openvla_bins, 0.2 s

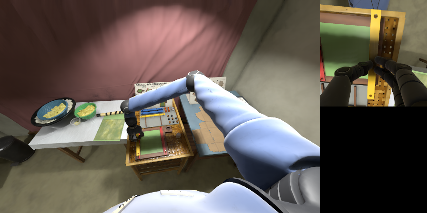R -194 267 898, 0 70 72, -99 12 -11, 2, tips 0 -13 177, 15 12 178, -15 12 178. Base. Camera 934, 0 -70 -72

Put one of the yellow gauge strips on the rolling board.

127 132 129 128 130 130 0 128 128 128 128 128 128 128 128 128 128 128 128
